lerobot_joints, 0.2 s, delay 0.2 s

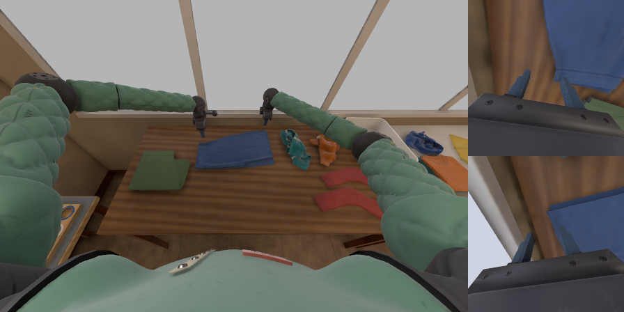R joints 61 31 -70 75 56 -77 -49, 957 -202 112, 23 0 -97, -97 0 -23, 50. L joints 87 35 -115 87 83 -60 -34, 858 190 104, 9 0 -100, -100 0 -9, 60. Torso joints 840. Base. Head 0 52. Camera 143 0 791, 61 0 -80, 0 -100 0
{"right_j1.pos": 60.7, "right_j2.pos": 31.5, "right_j3.pos": -70.0, "right_j4.pos": 75.2, "right_j5.pos": 56.1, "right_j6.pos": -76.8, "right_j7.pos": -48.7, "right_grip.pos": 45, "left_j1.pos": 86.9, "left_j2.pos": 34.9, "left_j3.pos": -115.1, "left_j4.pos": 87.2, "left_j5.pos": 83.5, "left_j6.pos": -59.6, "left_j7.pos": -34.3, "left_grip.pos": 54, "t1.pos": 840.1, "forward.pos": 0.0, "left.pos": 0.0, "turn_left.pos": 0.0, "pan.pos": 0.0, "tilt.pos": 52.1}

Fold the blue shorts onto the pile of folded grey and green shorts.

{"right_j1.pos": 61.1, "right_j2.pos": 31.9, "right_j3.pos": -69.8, "right_j4.pos": 76.0, "right_j5.pos": 56.9, "right_j6.pos": -78.2, "right_j7.pos": -48.6, "right_grip.pos": 45, "left_j1.pos": 87.6, "left_j2.pos": 35.1, "left_j3.pos": -115.1, "left_j4.pos": 88.0, "left_j5.pos": 83.6, "left_j6.pos": -60.1, "left_j7.pos": -33.9, "left_grip.pos": 54, "t1.pos": 839.1, "forward.pos": 0.0, "left.pos": 0.0, "turn_left.pos": 0.0, "pan.pos": 0.1, "tilt.pos": 51.9}
